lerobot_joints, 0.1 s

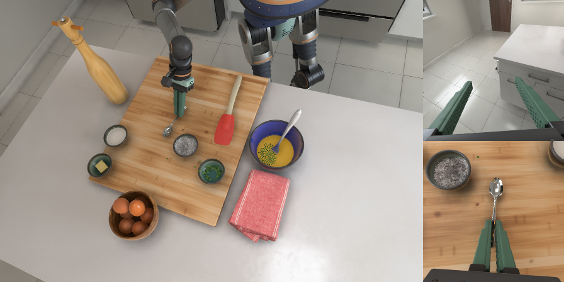R joints -37 60 48 110 -131 86 50, 321 -610 957, 28 -37 -89, -81 -58 -1, 7. L joints -33 61 101 144 -72 87 18, 290 347 1244, 86 -22 -46, -25 -97 -1, 80. Torso joints 385. Camera 890 -621 1775, -45 7 -89, 41 90 -14
{"right_j1.pos": -36.8, "right_j2.pos": 60.3, "right_j3.pos": 47.5, "right_j4.pos": 110.5, "right_j5.pos": -131.2, "right_j6.pos": 86.1, "right_j7.pos": 50.4, "right_grip.pos": 8, "left_j1.pos": -33.2, "left_j2.pos": 61.3, "left_j3.pos": 101.0, "left_j4.pos": 143.6, "left_j5.pos": -71.9, "left_j6.pos": 86.7, "left_j7.pos": 17.9, "left_grip.pos": 100, "t1.pos": 385.1}

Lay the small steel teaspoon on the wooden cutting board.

{"right_j1.pos": -36.7, "right_j2.pos": 60.3, "right_j3.pos": 47.5, "right_j4.pos": 110.4, "right_j5.pos": -131.2, "right_j6.pos": 86.1, "right_j7.pos": 50.4, "right_grip.pos": 45, "left_j1.pos": -33.2, "left_j2.pos": 61.3, "left_j3.pos": 101.0, "left_j4.pos": 143.6, "left_j5.pos": -71.9, "left_j6.pos": 86.7, "left_j7.pos": 17.9, "left_grip.pos": 100, "t1.pos": 385.1}
